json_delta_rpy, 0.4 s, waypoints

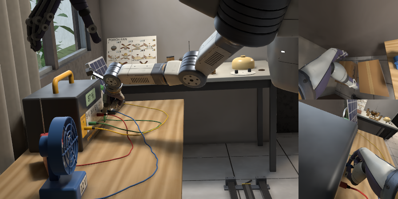R 274 -903 64, 29 -21 -93, -59 -80 0, 0, tips 15 37 105, 18 57 108, 6 46 63, -10 43 56, -22 42 51. L 608 -121 439, 0 0 -100, -100 0 0, 96, tips 15 12 123, 21 -106 124, 4 -106 125, -13 -107 122, -28 -104 102. Base. Camera 815 652 502, -42 -88 -23, -89 45 -7

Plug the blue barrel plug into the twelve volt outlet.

{"right": {"position": {"x": 11.4, "y": -3.4, "z": 2.4}, "rotation": {"roll": -0.3, "pitch": -0.3, "yaw": 0.4}, "thumb": {"thumb_x": 7.0, "thumb_y": 26.0, "thumb_z": -19.1}, "index": {"index_x": 7.1, "index_y": -26.1, "index_z": -22.6}, "middle": {"middle_x": 0.0, "middle_y": 0.0, "middle_z": -0.1}, "ring": {"ring_x": 0.1, "ring_y": -0.6, "ring_z": -0.3}, "little": {"little_x": 0.2, "little_y": -0.1, "little_z": -0.5}}, "left": {"position": {"x": 2.5, "y": -0.9, "z": -1.4}, "rotation": {"roll": 0.0, "pitch": 0.1, "yaw": 0.0}}}
